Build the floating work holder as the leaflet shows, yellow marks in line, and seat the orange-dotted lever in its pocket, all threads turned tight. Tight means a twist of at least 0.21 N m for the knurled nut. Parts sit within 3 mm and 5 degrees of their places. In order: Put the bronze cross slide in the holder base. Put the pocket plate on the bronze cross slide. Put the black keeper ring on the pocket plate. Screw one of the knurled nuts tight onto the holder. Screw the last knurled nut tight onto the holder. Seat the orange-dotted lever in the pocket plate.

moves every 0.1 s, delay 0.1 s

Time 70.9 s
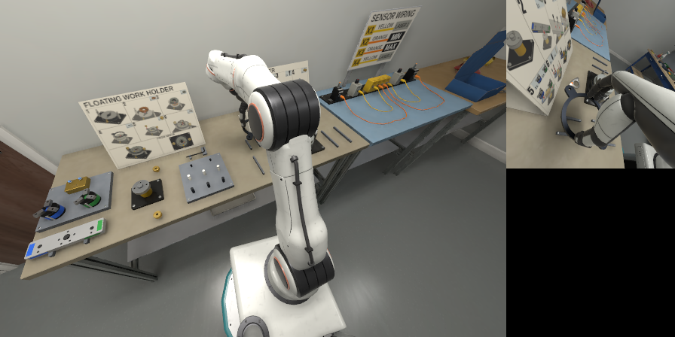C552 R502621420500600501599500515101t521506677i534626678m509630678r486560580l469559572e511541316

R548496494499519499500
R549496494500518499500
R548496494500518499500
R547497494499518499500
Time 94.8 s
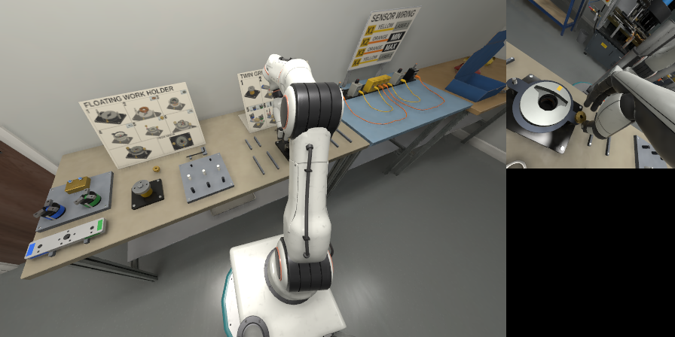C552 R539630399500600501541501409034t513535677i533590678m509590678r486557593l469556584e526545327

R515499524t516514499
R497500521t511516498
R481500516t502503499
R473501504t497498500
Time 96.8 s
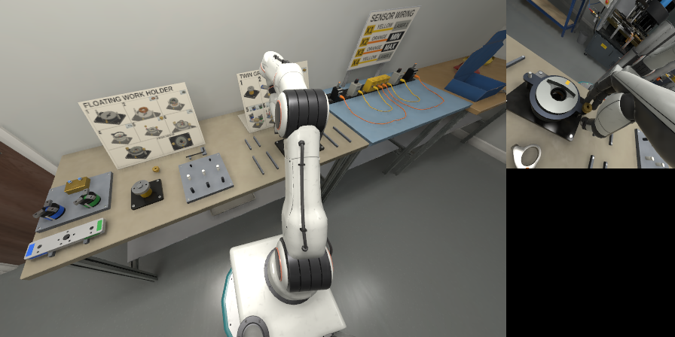C552 R535630408501600500541499409033t522542676i536602680m509592678r486557593l470556584e524552335

Ri497484497m500501500
Ri497481496
Ri497479495m500503500
R496500499i496477495m500501500
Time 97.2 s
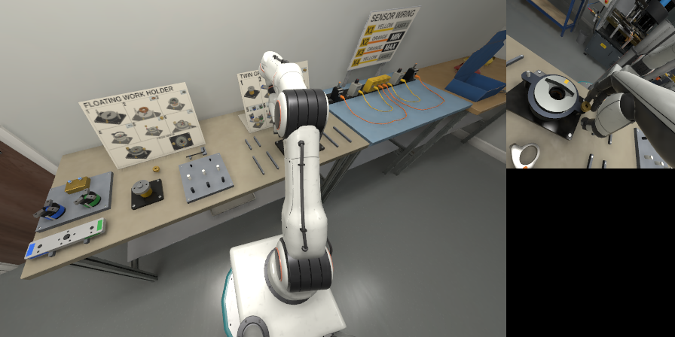C552 R535630408501600500540499409033t521542676i535603680m509590677r486557593l470556584e524552335

R494500489i496475494
R494500479i496475494
R504499478i497478494
R518498484
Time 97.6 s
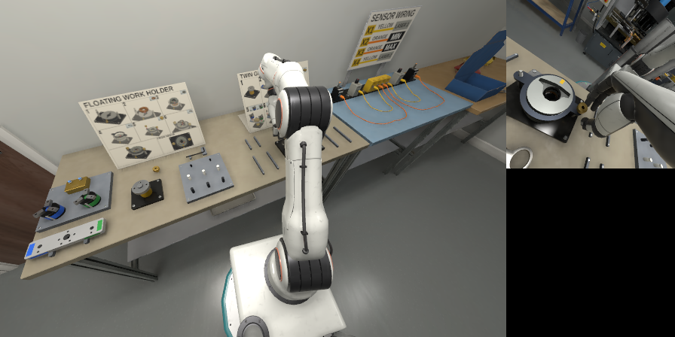C552 R534630403500600500540500408025t521542676i533585677m509591677r486557593l470556584e524549330

R527498495i500503501
R529498507i502513504
R523498518t510506500i502515505
R516499525t517512500i502510503
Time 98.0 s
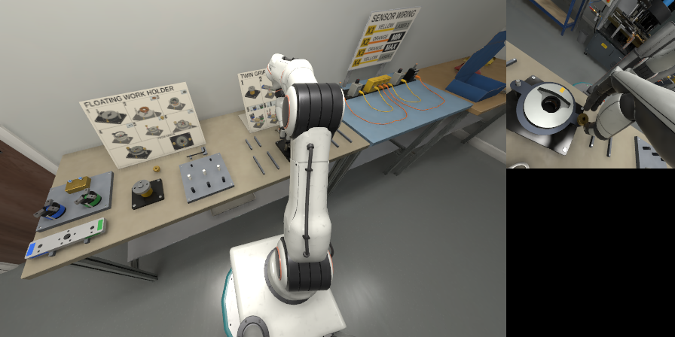C552 R541630401499600500541501409032t508532677i532581675m509591677r486557593l470556584e527546328

R498500522t513516498
R481501515t502504499
R472501503t498499500i500501500
R469501492t496497501
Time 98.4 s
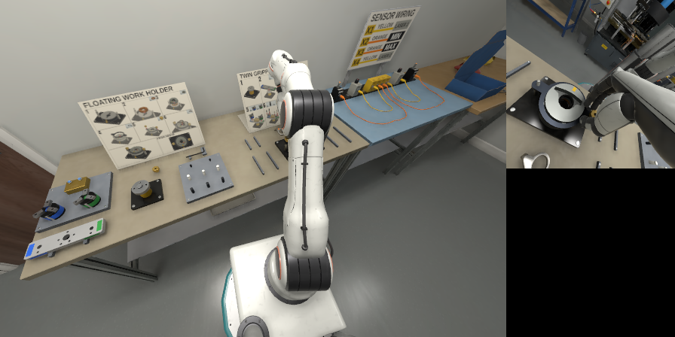C552 R542629410500600499541499409027t525545676i534590678m509597679r486557593l470556584e527554336

R476500482m499487497
R486500475t499499500i498493498m500490497
R503499476i498490498m500498500
R519498482i499497500m500502501
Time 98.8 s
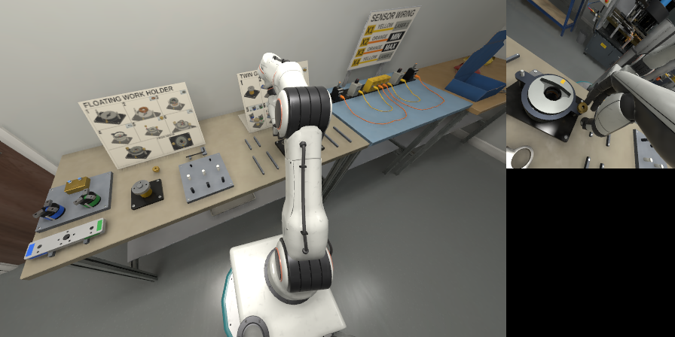C552 R534630405501600500541500409029t522542677i535595679m509590677r486557593l470556584e524549330

R527499495i500500501
R529499507i500501500
R523499519t510507500
R516499524t516513500i500501500
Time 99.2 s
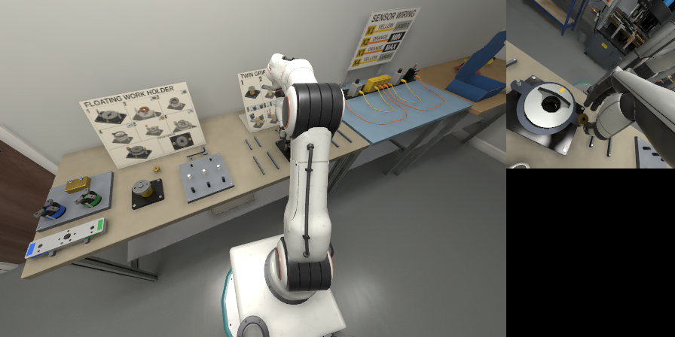C552 R542630401499600500541501409038t508531677i533590678m509591678r486557593l470556584e527546328

R497500521t512516498
R481500516t502504499
R472501504t498499500
R469502492t496496501
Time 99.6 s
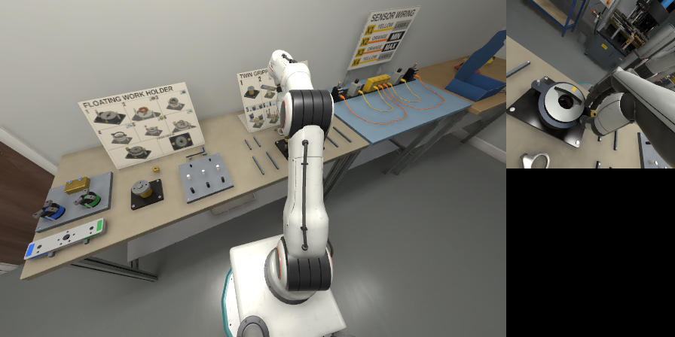C552 R542629410500600499541499409027t525546676i533591678m509597680r486557593l470556584e527554336

R476501481t497497500m499487496
R486500475i498493498m500489496
R504499477i498491498m500498499
R518498483i500497499m500502501
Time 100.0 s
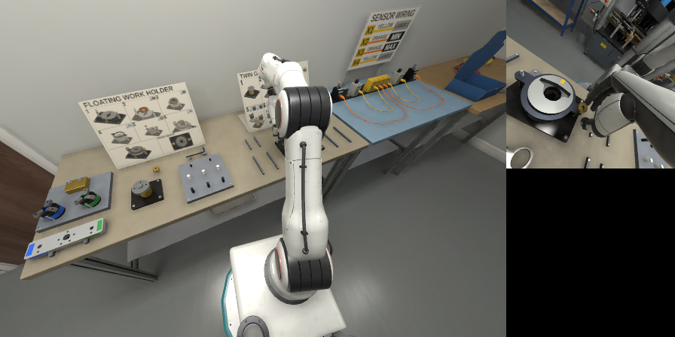C552 R534630403501600500541500409028t521542677i534593678m509589677r486557593l470556584e524549330

R527498495i501500500
R529498507
R524499518t510507500
R516499525t516513500i500501500
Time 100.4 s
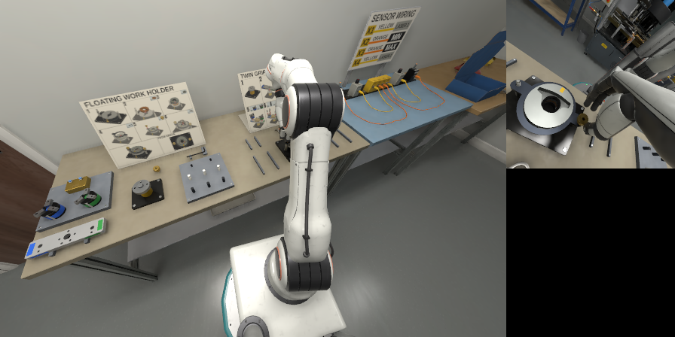C552 R542630401499600500541501409038t508531677i534590678m509591678r486557593l470556584e527546328

R497500522t512516498
R481501516t502504499
R472501503t498499500
R469501491
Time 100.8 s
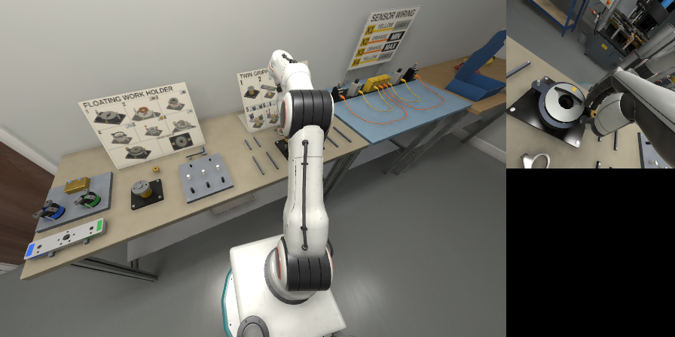C552 R542629410500600499541499409028t525545676i534591678m510597680r486557593l470556584e527554336

R476500482t497498500m499487496
R486500476i498493499m500490497
R504499477t499499500i498491498m500498499
R518498482i499497500m500502501
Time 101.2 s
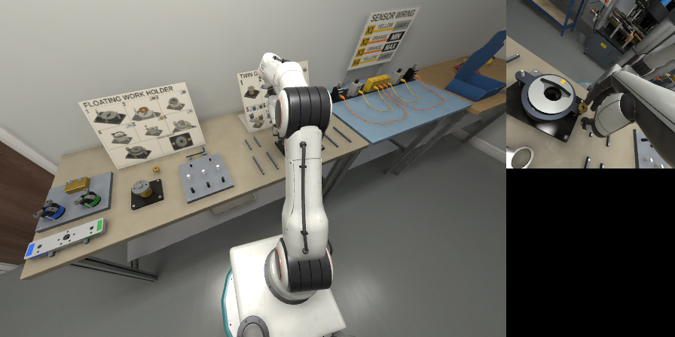C552 R534630403501600500541500409027t521542676i534593678m509589677r486557593l470556584e524549330

R527498495i500500501
R529499507i500501501
R524499518t510507500i500501500
R515499524t517513500
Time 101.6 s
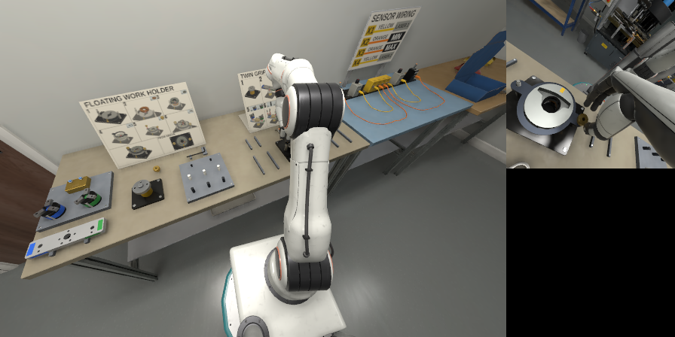C552 R542629401499600500541501409038t508531677i534591679m509591678r486557593l470556584e527546328

R497501522t512516498
R481501516t502504499
R472501504t498499500
R469501493t496497501m499494498
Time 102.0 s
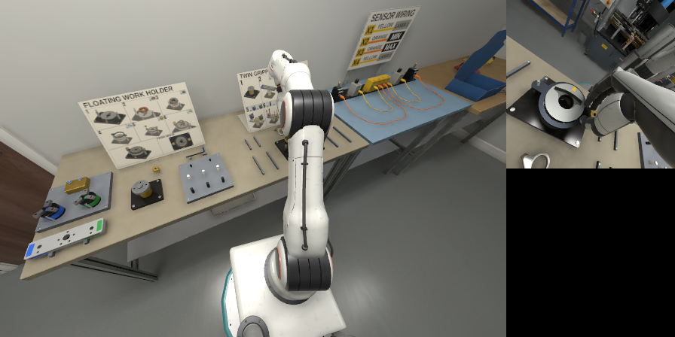C552 R542629410500600499541499409027t525545676i534591678m510597680r486557593l470556584e527554336

R478501493m499487496
Rt499499500i498492498m499489496
Ri497487497m500497499
Ri497484497m500501501
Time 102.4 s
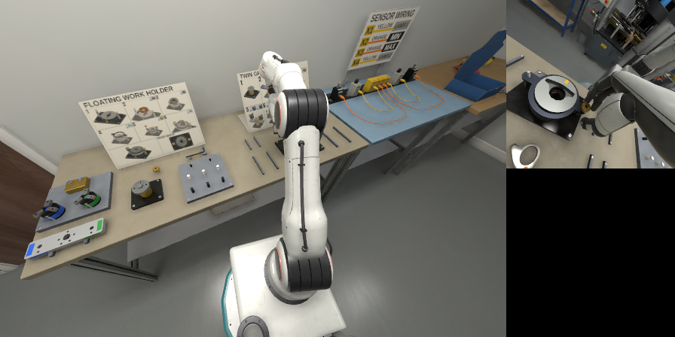C552 R535630408501600500541499409033t521542677i536602680m509591677r486557593l470556584e524552335

Ri497482496m500503501
Ri497480496m500502501
R496500500i496478495
R494500491i496476494
